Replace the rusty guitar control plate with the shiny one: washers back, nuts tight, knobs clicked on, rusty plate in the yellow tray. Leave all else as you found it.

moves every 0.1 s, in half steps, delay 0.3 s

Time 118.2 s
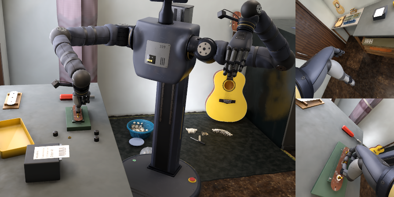C523 R432674605500600500474500597002t518534607i518556608m506545562r490542556l478542551e406602646 L580597556500600500545500589096t515512623i521394624m504394625r487393622l472396602e646600605

R500480500e503472501
R502480499e503476501
R500488500
hold
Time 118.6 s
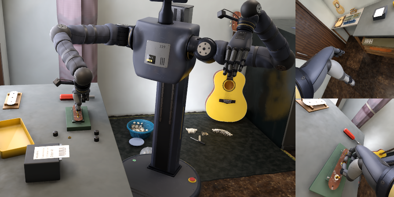C523 R432671605500600500471500596002t518534607i518556608m506545562r490542556l478542551e407599645 L580597556500600500545500589096t515512623i521394624m504394625r487393622l472396602e646600605

hold
hold
R502490492500514500500
R504482481500532500500
R511484465500554500500
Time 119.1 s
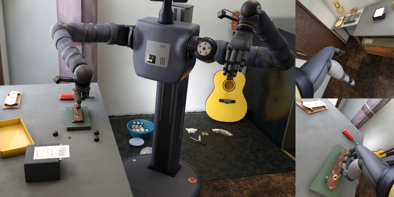C523 R432669605500600500471500596002t518534607i518556608m506545562r490542556l478542551e407596645 L580597556500600500545500589096t515512623i521394624m504394625r487393622l472396602e646601605

R515490453500572500500e518508477
R516496447500580500500e518510477
R515498445500584500500e513518483
R515500448498584501500e505520492
